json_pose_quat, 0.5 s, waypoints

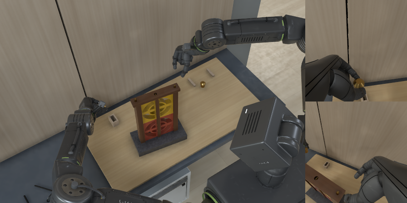R 520 -44 350, -18 40 -90, 97 -6 -22, 24, tips 13 15 104, 13 65 105, 5 37 63, -8 34 56, -18 33 50. L 616 214 231, 11 -66 -75, -99 -17 0, 9, tips 13 -24 104, 13 -54 105, 6 -37 53, -8 -35 48, -18 -34 44. Base. Camera -170 422 1304, 53 -27 -80, -52 -85 -5
{"right": {"position": [0.520, -0.044, 0.350], "rotation": [0.212, -0.726, -0.650, -0.068], "gripper": 0.024, "thumb": [0.013, 0.015, 0.104], "index": [0.013, 0.065, 0.105], "middle": [0.005, 0.037, 0.063], "ring": [-0.008, 0.034, 0.056], "little": [-0.018, 0.033, 0.050]}, "left": {"position": [0.616, 0.214, 0.231], "rotation": [0.231, 0.715, -0.602, 0.270], "gripper": 0.009, "thumb": [0.013, -0.024, 0.104], "index": [0.013, -0.054, 0.105], "middle": [0.006, -0.037, 0.053], "ring": [-0.008, -0.035, 0.048], "little": [-0.018, -0.034, 0.044]}, "base": [0.000, 0.000, 0.000]}

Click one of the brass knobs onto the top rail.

{"right": {"thumb": [0.013, 0.015, 0.105], "little": [-0.018, 0.033, 0.051]}, "left": {"position": [0.548, 0.144, 0.336], "rotation": [0.248, 0.674, -0.648, 0.254], "gripper": 0.000, "thumb": [0.014, -0.036, 0.101], "index": [0.015, -0.043, 0.102], "middle": [0.006, -0.038, 0.053], "ring": [-0.009, -0.035, 0.047], "little": [-0.018, -0.035, 0.043]}}
